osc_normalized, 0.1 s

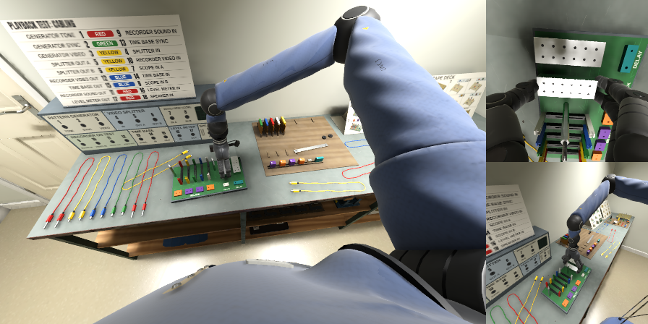R 636 24 49, 1 0 -100, -100 -8 -1, 98, tips 0 -61 176, 15 59 178, -15 59 178. Base. Head -7 52. Camera 130 -13 713, 61 -7 -79, -12 -99 0

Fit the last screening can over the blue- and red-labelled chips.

[0.001, -0.002, -0.015, 0.000, 0.000, 0.000, -0.09, 0.000, 0.000, 0.000, 0.000, 0.000, 0.000, 0.000, 0.000, 0.000, 0.000, 0.000, 0.000, 0.000, 0.000]
